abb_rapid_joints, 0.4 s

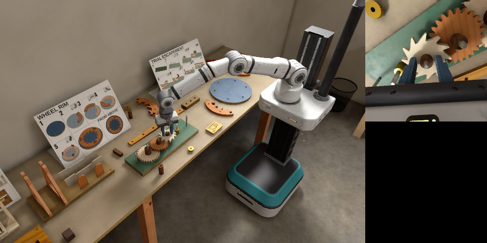R joints 26 65 51 0 65 89, 714 -319 56, -1 1 -100, 90 -43 -1, 35. Torso joints 563. Base. Camera 1434 483 1113, -53 -51 -67, -69 72 0
MoveAbsJ [26.0,64.8,50.6,0.2,64.9,89.4], vmax, fine, tool0;
g_MoveTo 34.6;
Set_torso [563.0];
Set_base [0.0,0.0,0.0];

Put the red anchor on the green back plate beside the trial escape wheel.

MoveAbsJ [26.9,58.8,54.2,0.2,67.3,90.0], vmax, fine, tool0;
